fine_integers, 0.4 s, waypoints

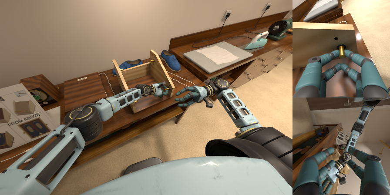R 353 -266 188, 2 99 -14, 1 14 99, 32, tips 18 -24 131, 19 24 131, -19 24 131, -19 -23 131. L 529 -275 66, 27 -79 -56, -94 -8 -34, 6, tips 19 13 131, 19 -10 128, -19 -5 128, -19 4 128. Base. Camera 122 -18 591, 58 -18 -80, -29 -96 0
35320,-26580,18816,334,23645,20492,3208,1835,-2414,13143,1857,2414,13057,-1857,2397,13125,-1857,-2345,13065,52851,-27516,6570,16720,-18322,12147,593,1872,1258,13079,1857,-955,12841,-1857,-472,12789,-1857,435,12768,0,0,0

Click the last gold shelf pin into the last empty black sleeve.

35406,-26650,18770,347,23617,20536,3229,1835,-2406,13091,1857,2477,13059,-1857,2345,13084,-1857,-2331,13089,52891,-28016,6649,16801,-18305,12168,0,1884,-2204,10768,1857,3272,9296,-1857,3197,9460,-1857,-3194,9439,3,-10,1
